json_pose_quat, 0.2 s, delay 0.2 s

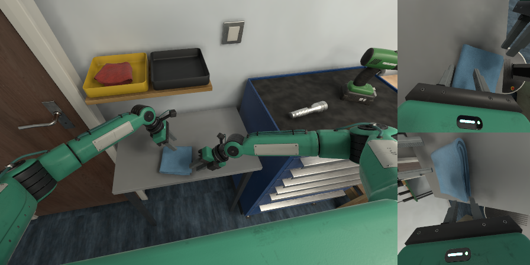R 490 -64 830, 9 69 -71, -9 -71 -70, 30. L 616 13 847, -8 -45 -89, -100 7 5, 48. Base. Camera 131 -14 1519, 61 -11 -78, -18 -98 0
{"right": {"position": [0.490, -0.064, 0.830], "rotation": [0.377, -0.924, 0.056, -0.023], "gripper": 0.030}, "left": {"position": [0.616, 0.013, 0.847], "rotation": [0.189, 0.666, -0.708, 0.140], "gripper": 0.048}, "base": [0.000, 0.000, 0.000]}

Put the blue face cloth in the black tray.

{"right": {"position": [0.491, -0.074, 0.833], "rotation": [0.377, -0.924, 0.055, -0.023]}}
